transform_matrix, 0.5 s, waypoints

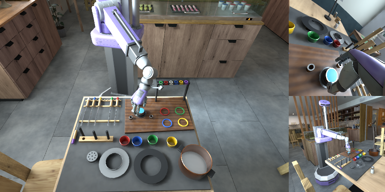R 527 326 82, 0 0 -100, 91 -42 0, 69, tips 15 6 122, 24 90 123, 6 89 123, -8 31 78, -18 32 70. Base. Camera 1129 448 841, -68 -11 -72, -19 98 3
matrix: 0.419 0.908 -0.003 0.527 0.908 -0.419 -0.004 0.326 -0.005 -0.001 -1.000 0.082; gripper: 0.069; thumb: 0.015 0.006 0.122; index: 0.024 0.090 0.123; middle: 0.006 0.089 0.123; ring: -0.008 0.031 0.078; little: -0.018 0.032 0.070
base: 0.000 0.000 0.000

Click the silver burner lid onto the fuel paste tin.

matrix: 0.461 0.887 0.002 0.705 0.887 -0.461 -0.004 0.263 -0.003 0.003 -1.000 0.096; gripper: 0.071; thumb: 0.015 0.005 0.122; index: 0.024 0.091 0.123; middle: 0.006 0.090 0.123; ring: -0.009 0.031 0.077; little: -0.018 0.032 0.071
